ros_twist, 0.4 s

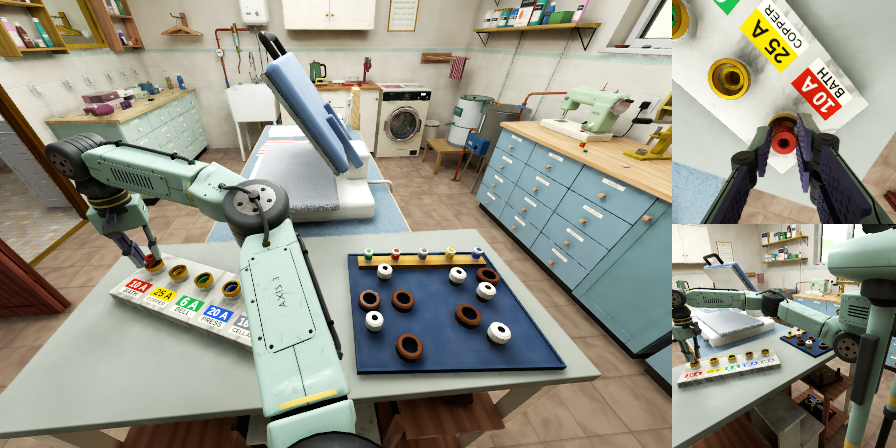R 672 452 89, 0 0 -100, -45 89 0, 23. Base. Camera 243 -1 503, 80 -1 -60, -1 -100 0

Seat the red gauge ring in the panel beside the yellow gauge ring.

twist: {linear: {x: 0.000, y: -0.002, z: -0.018}, angular: {x: 0.00, y: 0.00, z: 0.00}}
gripper: {position: 0.017}
cmd_vel: {linear: {x: 0.000, y: 0.000}, angular: {z: 0.000}}
